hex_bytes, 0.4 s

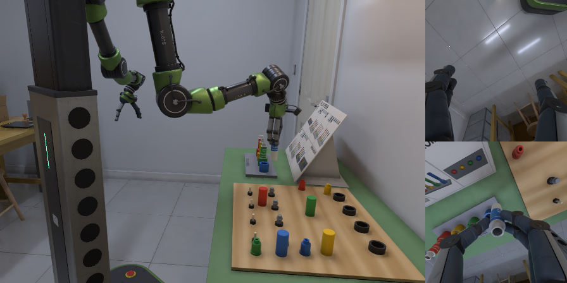R 240 279 1074, 0 100 -1, -46 -1 -89, 16, tips 0 -17 145, 12 15 147, -12 17 146. L -491 335 1744, 0 100 0, -70 0 -71, 126, tips 0 75 145, 12 -74 147, -12 -74 147. Base. Camera 433, 1 26 97, 100 -2 0

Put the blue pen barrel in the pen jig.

6D97508CD7F77FA801FDA8008008008008008008008008007FB800803800800800000800800800800800800800800800800800800
